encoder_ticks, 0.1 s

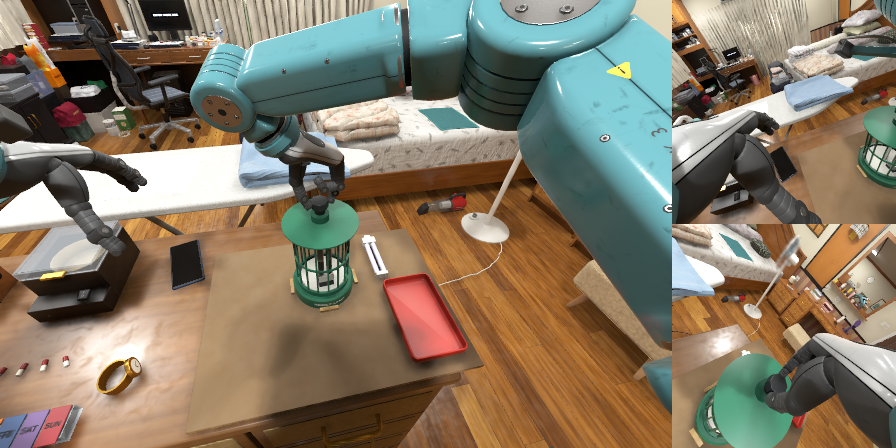R joints 124 5 -115 77 99 -107 143, 527 -112 251, 0 0 -100, 15 -99 0, 16, tips 15 25 124, 15 68 126, 6 44 74. L joints -26 136 41 119 -89 36 -97, 506 153 303, 2 -39 -92, -100 -5 0, 96, tips 15 25 116, 21 -118 116, 4 -119 118. Torso joints 293. Base. Head -17 42. Camera 153 -25 536, 71 -22 -67, -30 -95 0
3461,2106,740,2921,3178,835,3670,16,15,25,124,15,68,126,6,44,74,1757,3601,2513,3399,1034,2459,942,96,15,25,116,21,-118,116,4,-119,118,293,0,0,2048,1850,2523

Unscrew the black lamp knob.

3476,2141,749,3001,3126,879,3600,1,16,34,122,17,57,123,6,44,71,1757,3601,2513,3399,1034,2459,942,96,15,25,115,21,-119,116,4,-119,118,293,0,0,2048,1851,2523
